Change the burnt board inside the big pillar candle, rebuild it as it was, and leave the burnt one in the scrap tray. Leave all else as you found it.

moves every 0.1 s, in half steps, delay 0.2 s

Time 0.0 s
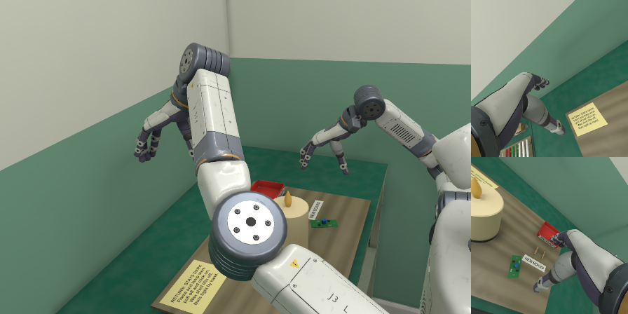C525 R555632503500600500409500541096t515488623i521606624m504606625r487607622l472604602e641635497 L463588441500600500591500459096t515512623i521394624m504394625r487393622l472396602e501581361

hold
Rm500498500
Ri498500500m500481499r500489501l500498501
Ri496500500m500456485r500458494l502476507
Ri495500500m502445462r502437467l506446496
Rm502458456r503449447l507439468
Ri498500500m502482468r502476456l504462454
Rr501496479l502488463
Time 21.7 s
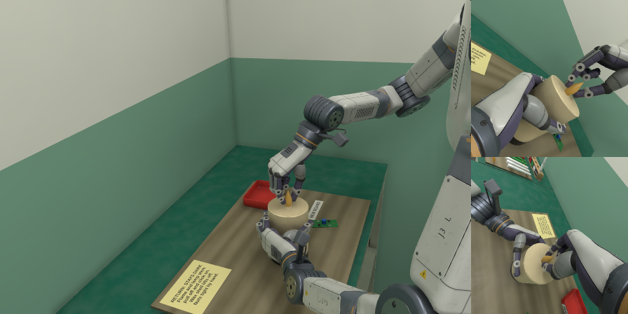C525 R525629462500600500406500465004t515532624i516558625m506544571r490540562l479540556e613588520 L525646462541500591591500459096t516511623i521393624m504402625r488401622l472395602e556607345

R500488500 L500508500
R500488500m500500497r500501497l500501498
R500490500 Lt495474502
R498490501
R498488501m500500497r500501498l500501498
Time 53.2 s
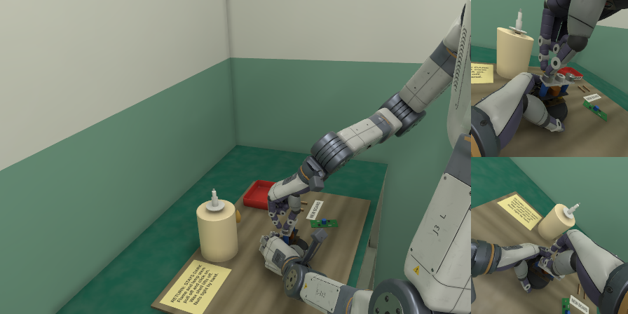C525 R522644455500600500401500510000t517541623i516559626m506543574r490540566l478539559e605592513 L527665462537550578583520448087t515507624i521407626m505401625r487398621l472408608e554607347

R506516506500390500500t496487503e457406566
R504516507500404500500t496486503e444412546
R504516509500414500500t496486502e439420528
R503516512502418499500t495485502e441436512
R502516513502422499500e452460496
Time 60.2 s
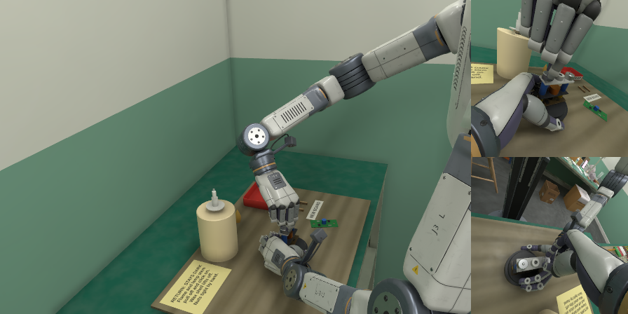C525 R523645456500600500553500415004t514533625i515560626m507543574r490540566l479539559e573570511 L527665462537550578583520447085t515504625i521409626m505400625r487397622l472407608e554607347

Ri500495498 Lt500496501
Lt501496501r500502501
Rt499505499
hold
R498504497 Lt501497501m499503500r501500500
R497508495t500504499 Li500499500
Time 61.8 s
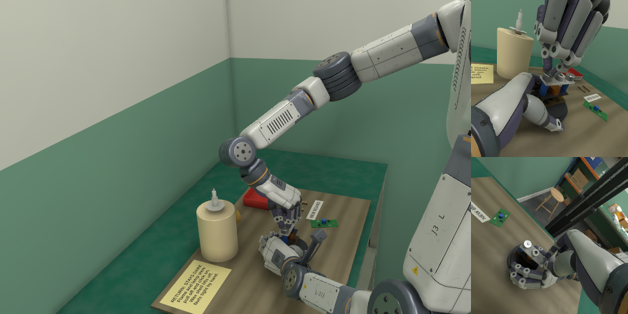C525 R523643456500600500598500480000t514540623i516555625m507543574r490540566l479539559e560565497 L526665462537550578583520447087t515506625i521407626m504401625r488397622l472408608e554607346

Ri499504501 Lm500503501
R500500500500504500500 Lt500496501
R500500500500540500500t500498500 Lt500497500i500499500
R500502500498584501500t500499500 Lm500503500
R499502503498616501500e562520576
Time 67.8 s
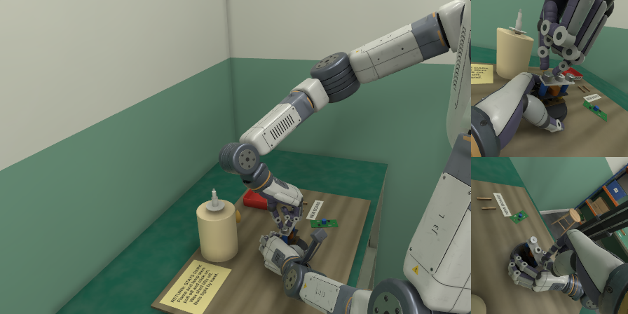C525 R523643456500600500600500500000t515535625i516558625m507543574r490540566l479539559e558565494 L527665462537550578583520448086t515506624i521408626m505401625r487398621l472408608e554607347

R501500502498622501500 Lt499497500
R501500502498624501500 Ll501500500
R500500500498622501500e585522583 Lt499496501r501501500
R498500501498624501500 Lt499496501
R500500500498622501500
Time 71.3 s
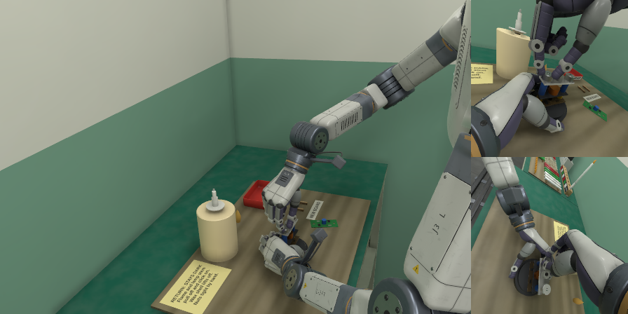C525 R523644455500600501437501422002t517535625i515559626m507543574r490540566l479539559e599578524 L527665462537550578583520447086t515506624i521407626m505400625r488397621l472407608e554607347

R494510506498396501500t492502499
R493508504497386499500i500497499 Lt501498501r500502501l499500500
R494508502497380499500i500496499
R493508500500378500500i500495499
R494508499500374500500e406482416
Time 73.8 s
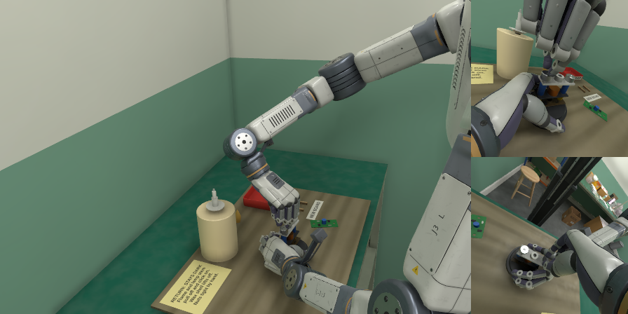C525 R522643456500600500571500429001t515535624i516558625m507543574r490540566l479539559e568568507 L527665462537550578583520448088t516508624i521407626m505402625r488398621l473408608e554607346

R500500500498620501500e588510576
R500500500498614501500
R500498500499608503500
R501500497499602503500e567508537
R503498493498596501500e574538514
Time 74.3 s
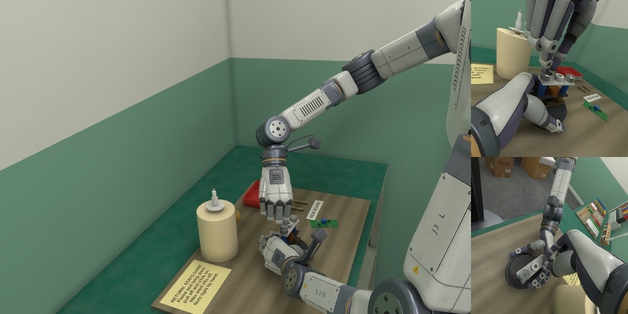C525 R522643456500600501480501402001t515535624i516558625m507543574r490540567l479539559e587570524 L527665462537550578583520447088t516508624i521407626m505402625r488398621l473408608e554607346

R503498493498594501500e587576486
R501500497498596501500e585590466
R500502500501602502500
R497500499501610502500
R497500499501618502500
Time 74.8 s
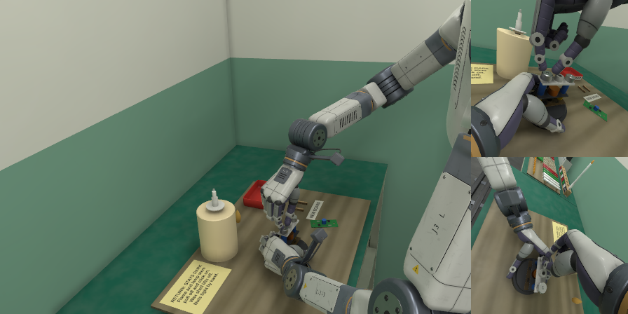C525 R522643456500600500415500447001t515535624i516558625m507543574r490540566l479539559e606585521 L527665462537550578583520447088t516508624i521407626m505402625r488398621l473408608e554607347

R497498499501622502500
R499500498503626501500
R499500498502624499500e484562367
R501502497502624499500e461542375
R499500498502624499500
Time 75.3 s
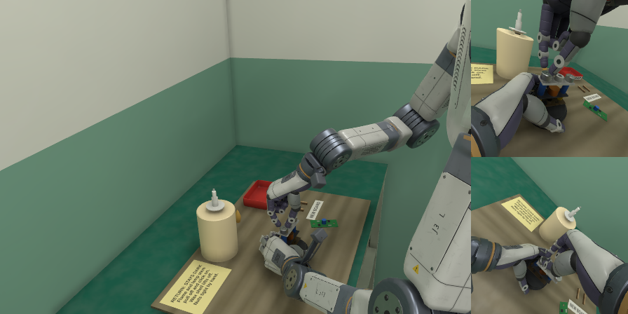C525 R522643456500600499410500544001t515535624i516558625m507543574r490540567l479539559e611604494 L527665462537550578583520447088t516508624i521407626m505402625r488398621l473408608e554607347

R501502497502614499500e450514380
R502510496502574499500
R501518497503520498500
R500514500502454499500
R501510502501406497500
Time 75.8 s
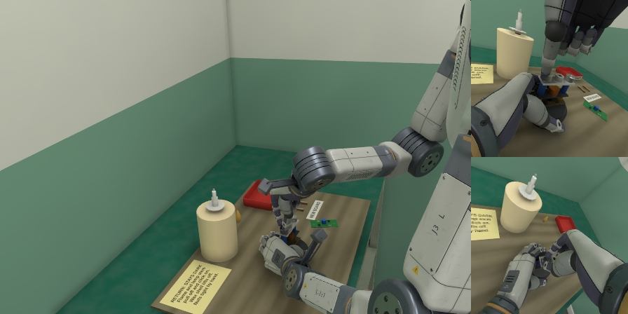C525 R521644455499600500463499593001t515535624i516558625m507543574r490540567l479539559e603608473 L527665462537550578583520447088t516508624i521407626m505402625r488398621l473408608e554607347

R504510502501380497500
R504510502502376499500i500499500
R504508502502376499500
R502508503502374499500t496501499
R503508505499374498500e484418625 Lr500501500
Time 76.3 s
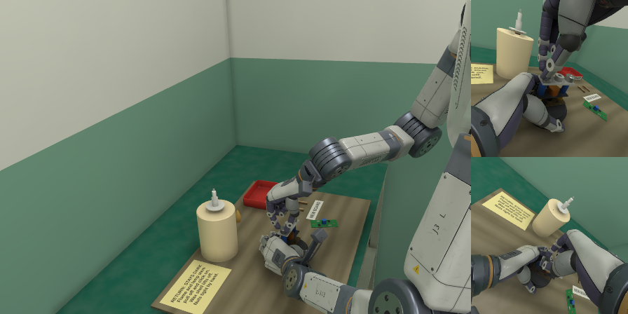C525 R521644455499600501404499528002t518534625i516559626m507543574r490540567l479539559e611602499 L527665462537550578583521447088t516508624i521407626m505402625r488398621l473408608e554607347

R502508506499376498500t494501500e464406612
R500508507499388498500e447406587
R498508508500398500500t494501500i500498500
R498508508500404500500t493502500
R496508508500406500500
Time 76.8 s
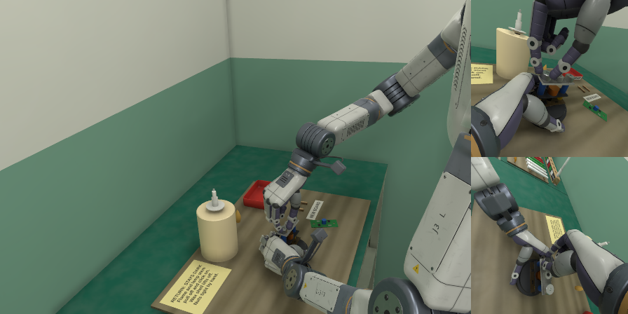C525 R522645454500600501423501437002t517534625i516559626m507543574r490540567l479539559e602582522 L527665462537550578583521447088t515507624i521407626m505402625r488398621l472407608e554607347

R494508506498406501500t493502499
R494508506498402501500
R493508504498394501500t493502499i501497499
R492508503500384500500t493502499
R494508502499378498500
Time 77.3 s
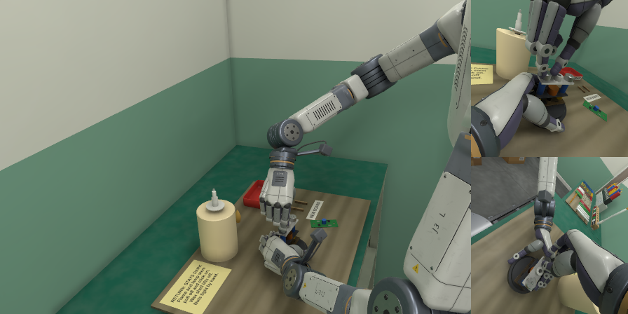C525 R522644455500600500492500400002t516535624i516560626m507543574r490540567l479539559e587574521 L527665462538550578582520447087t515507624i521407626m505401625r488398621l472407608e554607347

R494508499499376498500i500496498
R496508498499374498500i500495498
R498508497500374500500e415474410
R498508497500374500500t497502499i500495499e422466415
R497508495499374498500e437468419
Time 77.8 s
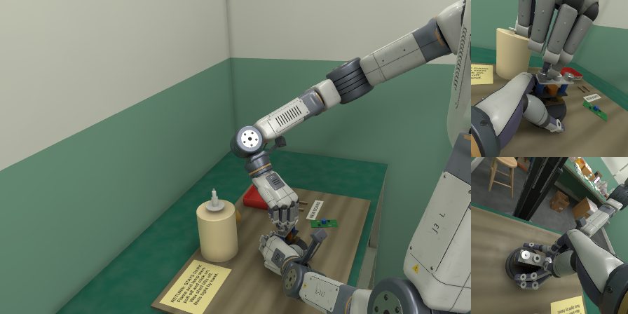C525 R522644456500600500581500441002t513534624i516559625m507543574r490540567l479539559e566570503 L527665462537550578582521447088t515508624i521407626m505401625r488398621l472407608e554607347

R498508494501374497500t498503499e453476428
R500500493501404497500
R502490492499448498500
R503488493t498504500
hold
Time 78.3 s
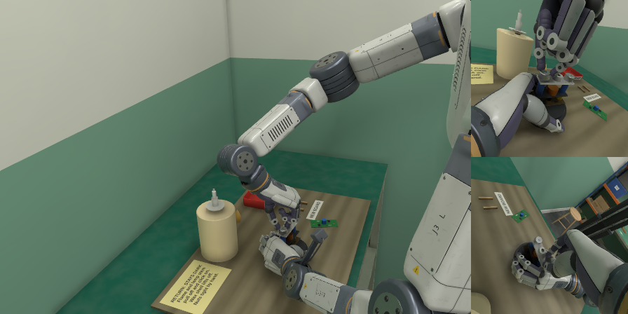C525 R521644456500600500598500521000t513535624i516557625m507543574r490540567l479539559e556564490 L527665462537550578583521447088t515508624i521407626m505402625r488398621l472407608e554607346

R500496500t503499501i500501501
Ri499503501
Rt503498500
R500500500500510500500i500502500
R500500500500550500500
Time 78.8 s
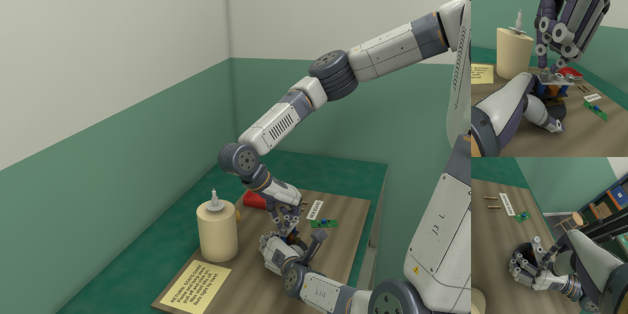C525 R522643455500600500598500522000t514536624i516558625m507543574r490540567l479539559e556563491 L527665462537550578583520447088t515508624i521407626m505402625r488398621l473407608e554607346

R500502500500592500500 Lt501495501
R501502502499618498500e540522557
R499502503499624498500
R501500502498622501500
R500500500498622501500e579522587
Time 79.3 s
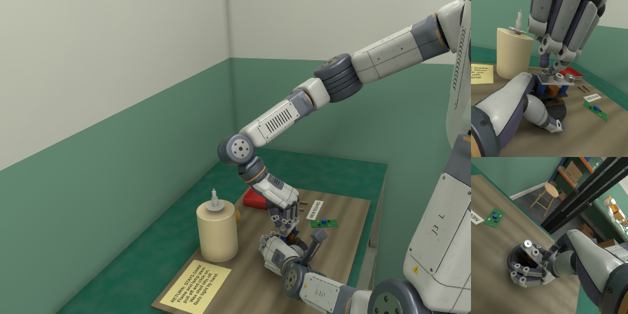C525 R521643455500600500588500452001t515535624i516558625m507543574r490540567l479539559e563567500 L527665462537550578583520448088t515508624i521407626m505402625r488398621l473407608e554607347

R502498499498622501500
R500498500498624501500
R502500499498620501500e588508572
R500500500498616501500
R502500499498608501500e576512543
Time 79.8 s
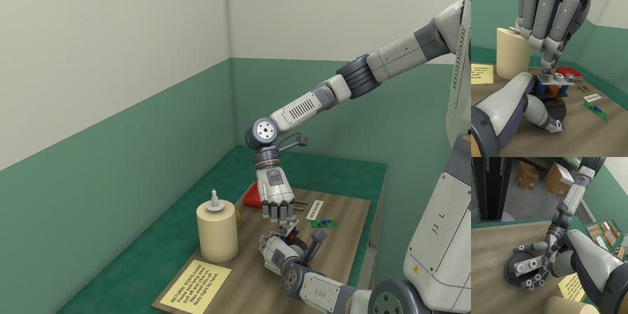C525 R521643456500600501505501400001t515535624i516558625m507543574r491540567l479539559e583572519 L527665462537550578583521448088t515508624i521407626m505402625r488398621l472407608e555607347

R502500496498604501500e586548515
R503500493499602503500e596580485
R502498496501602502500
R501500497501606502500e572582450
R497498499501612502500
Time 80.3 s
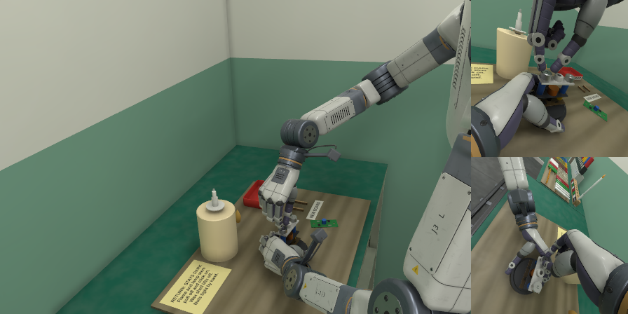C525 R522643455501600500426501433001t515535624i516558625m507543574r490540567l479539559e603583522 L527665462537550578583521448088t515507624i521407626m505402625r488398621l472407608e554607347

R499500498501618502500
R497498499501624502500
R499500498501624502500
R499498498503624501500e487560363
R499500498504622499500e463538374
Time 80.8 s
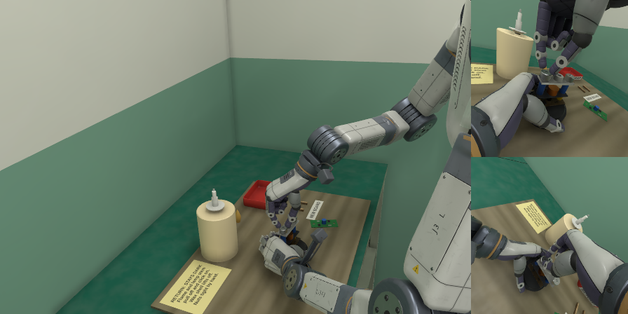C525 R521643456500600499403500525001t515535624i516558625m507543574r490540567l479539559e613603499 L527665462537550578583521448088t515507624i521407626m505402625r488398621l472407608e554607347

R499500498504624499500
R501502497502612499500e448512381
R502510496502574499500
R501516497502520499500
R500514500502454499500
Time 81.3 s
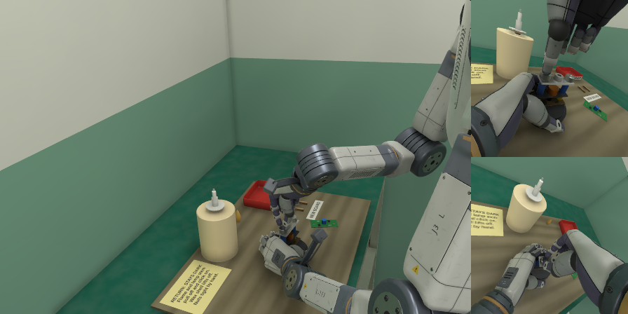C525 R521644455500600500462500592001t515535624i516558625m507543574r490540567l479539559e604609471 L527665462537550578583521448088t515507624i521407626m505402625r488398621l472407608e555607347

R503510501502406499500
R504510502502382499500
R503510501502374499500i500499500
R501510502502372499500
R502508503500374500500t497501500i500498500
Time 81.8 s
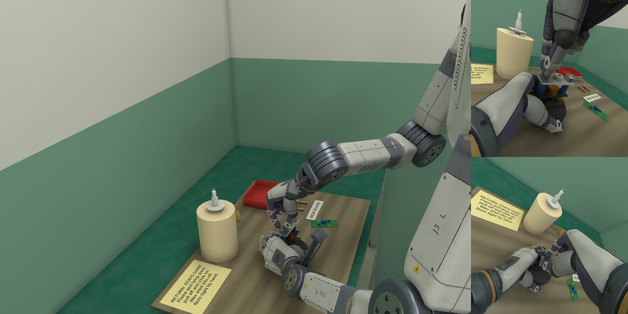C525 R521644455499600500412499548002t517534624i516560626m507543574r490540567l479539559e611606491 L527665462537550578583521447087t515507624i521407626m505402625r488398621l472407608e554607347

R503508505499374498500
R503510505499378498500t495501500
R502508506500388500500
R499508506500396500500t494502500i500497499
R499508506500402500500
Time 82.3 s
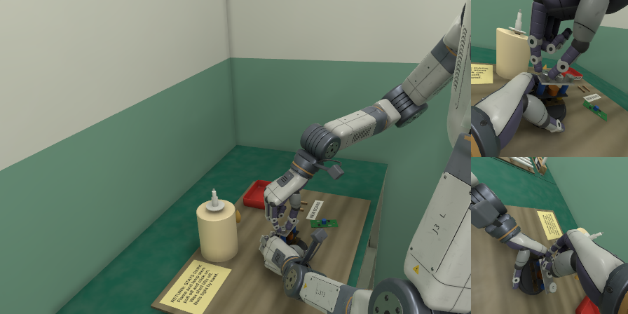C525 R522644455500600500413500451003t517534625i515560626m507543574r490540567l479539559e607588518 L527665462537550578583521447087t515507624i521407626m505402625r488398621l472407608e554607347

R497508507500404500500t494503500
R497508507498404501500t494504499i500497499
R496508505498396501500
R497508502498386501500t494505498i500495498
R496508501500380500500t495505498
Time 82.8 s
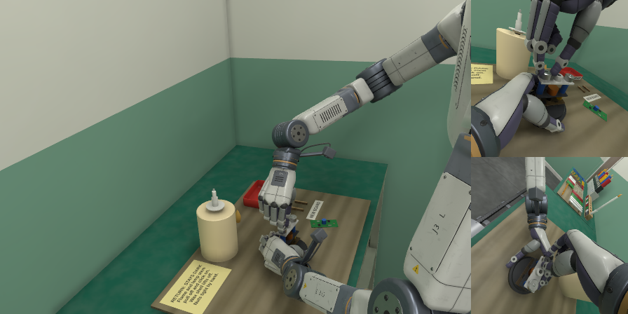C525 R522644455500600500476500403004t515533625i515561626m507543574r490540567l479539559e591576521 L527665462537550578582521447087t515507624i521407626m505401625r487398621l472407608e554607347

R496508501500376500500t495506498i501494498
R494506499500376500500
R496506498499374498500t497507498i501493499e407472413
R498506497499374498500e411462412
R498506497500374500500t498508497i501492498 Lt499497501
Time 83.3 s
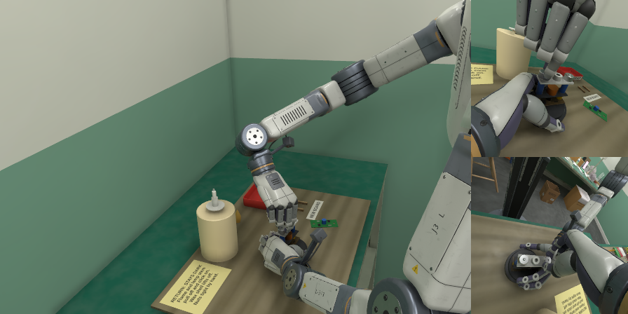C525 R522645456500600500570500428005t513532625i516561626m507543574r490540567l479539559e570572505 L526665462537550578582520447087t516507624i521407626m505401625r487398621l472407608e554607347

R498506497500374500500
R499506496500378500500t499509498i501491498
R498496494501410497500t499509498i501491498e471478459
R501488494501456497500 Lt500494501m499501501
R501488494t499509497i501491497 Lt500493501i500501500l500501500
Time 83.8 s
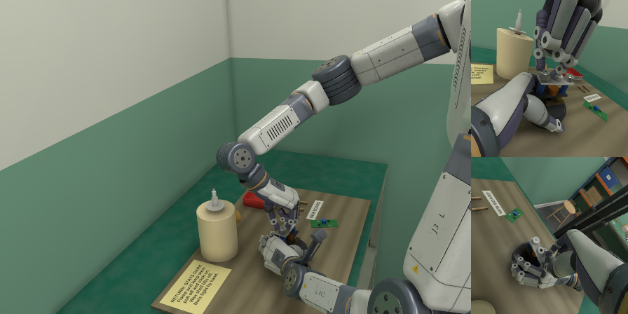C525 R521644456500600500599500517004t514533625i515560626m507543574r490540567l479539559e557565490 L527665462537550578583521447088t515508624i521407626m505401625r488398621l472407608e554607347

Rt501502500 Lt500493501m499502500
Rt502496501i499502500
Rt502495501i499505501 Lt500495501l499501501
Rt502496501 Li500499500
R500500500500516500500i499504501 Lt499496501
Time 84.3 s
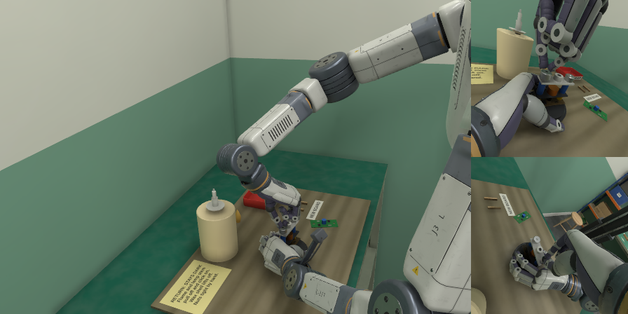C525 R521643455501600500598499522000t514538624i516555624m507543574r490540567l479539559e556564490 L527665462537550578583521447086t515507624i521408626m504402625r488398621l472407608e554607346

R500500500498558501500 Ll500499500
R500500500498600501500 Ll501501500
R499500503500620500500e543522562 Ll501500500
R499500503500622500500 Ll500501500
R501500502500622500500 Ll500501500
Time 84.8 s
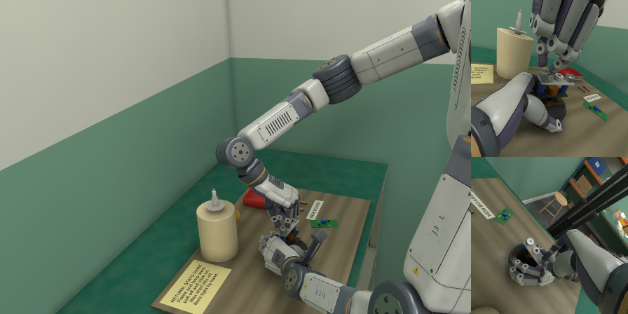C525 R521643455500600500595500468001t515535624i516558625m507543574r490540567l479539559e561568497 L527665462537550578583520448088t515507624i521407626m504401625r488398621l472407608e554607346

R502500499498622501500e582522585 Ll500499500
R500500500498622501500 Ll501501501
R500500500498622501500 Ll501502501
R501500502498620501500e591512569 Lt500496501l501500500
R502500499498616501500 Ll500501500
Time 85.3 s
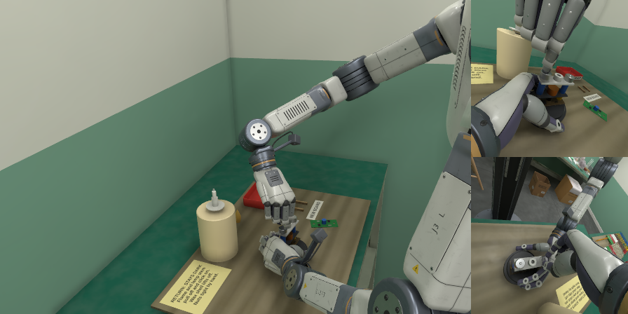C525 R521643455501600501521500402001t515535624i516558625m507543574r490540567l479539559e580573516 L527665462537550578583520448087t515507624i521407626m504401625r488398621l472406608e554607347

R501500497499608503500e586528532
R502500496499598503500e581544511 Ll500499500
R502500499499594503500 Ll500501501
R501498497499594503500
R499498496499596503500 Ll501500500
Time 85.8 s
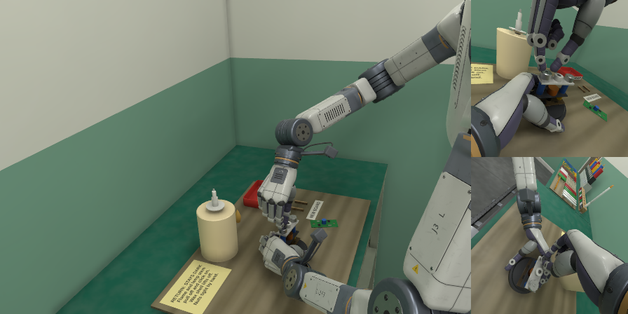C525 R521643456500600500437501423001t515535624i516558625m507543574r490540567l479539559e599579523 L527665462537550578583520447087t515507624i521407626m504401625r488398621l472405607e554607347

R498500497501604502500 Ll501501500
R499500498500616500500
R499500498501624502500 Ll500499500
R500500500503624501500 Ll500501501
R499500498503624501500e489564366
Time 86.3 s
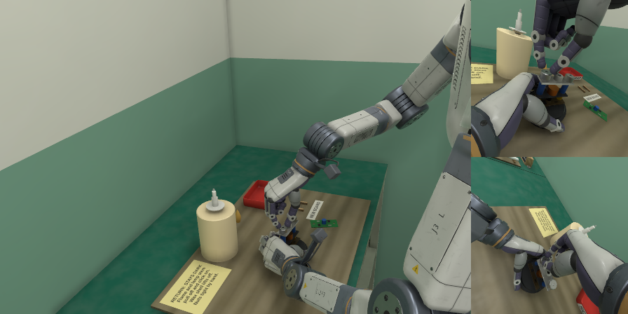C525 R521643455500600499400500502001t515535624i516558625m507543574r490540567l479539559e611597508 L527665462537550578583520447087t515507624i521407626m504401625r488398621l472406607e554607347

R499498498502626499500 Lm500502500l500498499
R499498498502626499500 Ll500501500
R501502497502616499500e452516371
R502510496503578498500
R501518497503526498500
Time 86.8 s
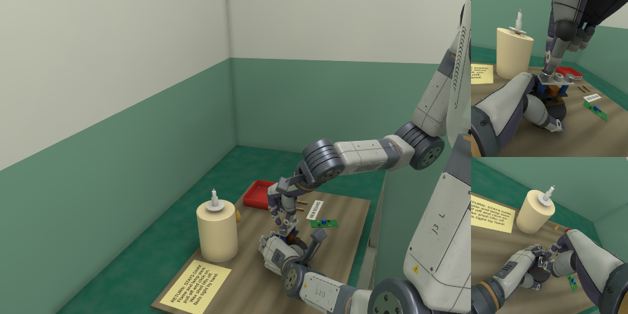C525 R521643456500600499450501587001t515535624i516558625m507543574r490540567l479539559e605608475 L527665462537550578583520448088t515507624i521407626m504401625r488398621l472407608e554607347

R500514500502460499500
R501510502500410500500
R504510502502382499500
R504510502502376499500i500499500
R503510501502374499500
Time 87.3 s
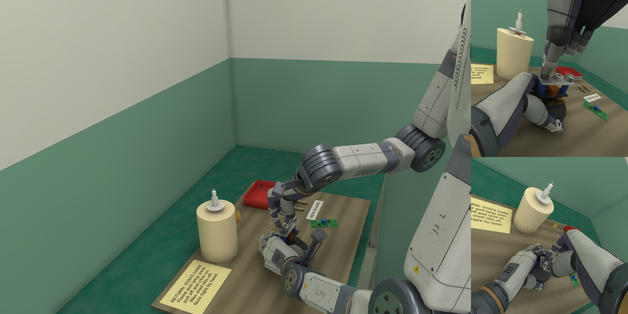C525 R521644455499600500425499566002t517535624i516559625m507543574r490540567l479539559e609607485 L527665462537550578583521447088t515507624i521407626m504401625r488398621l472407608e554607347

R502508503500376500500t496501500 Lr500502500
R503508505500376500500
R502508506499376498500t495501500 Lr500501500
R500508507500384500500t494501500i500498500 Lr500502501
R498508508500396500500
